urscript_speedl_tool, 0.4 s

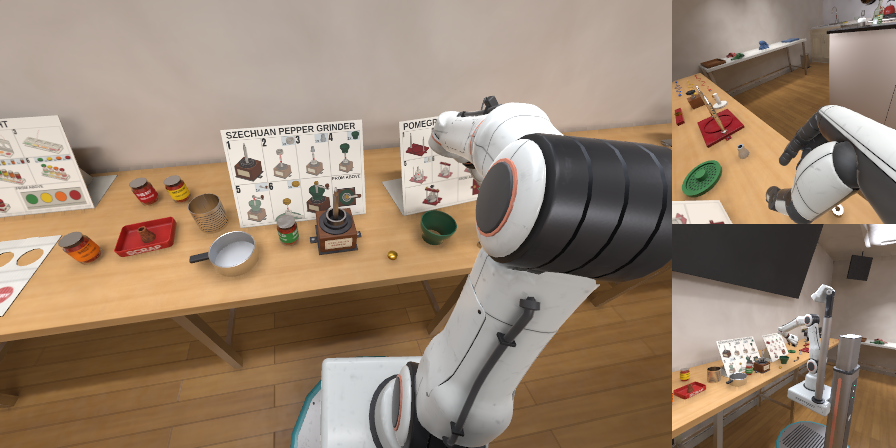R 490 450 555, 51 71 48, 69 0 -72, 21, tips 21 37 176, 22 96 178, 9 61 105, -14 57 94, -30 55 85. Base. Head -1 48. Camera 1426, 0 74 67, 100 0 0

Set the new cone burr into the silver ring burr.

speedl(in_tool([0.063, 0.127, 0.197, -0.18, 0.02, 0.18]), a=5)
rq_move(217)
set_thumb([0.000, 0.000, 0.000])
set_index([0.000, 0.000, 0.000])
set_middle([0.000, 0.000, 0.000])
set_ring([0.000, 0.000, 0.000])
set_little([0.000, 0.000, 0.000])
set_base([0.000, 0.000, 0.000])
set_head([0.00, 0.00])
